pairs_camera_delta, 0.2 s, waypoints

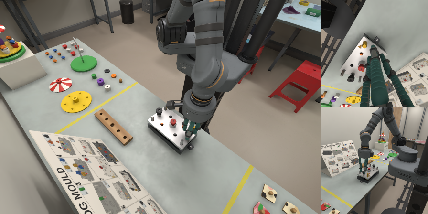R 116 101 641, -3 64 77, 63 61 -48, 34. Base. Camera 657, 3 -63 -78

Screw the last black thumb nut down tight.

position x=+0 y=+0 z=+0 rotation rx=+0.9 ry=-16.3 rz=-19.0 grip=-12
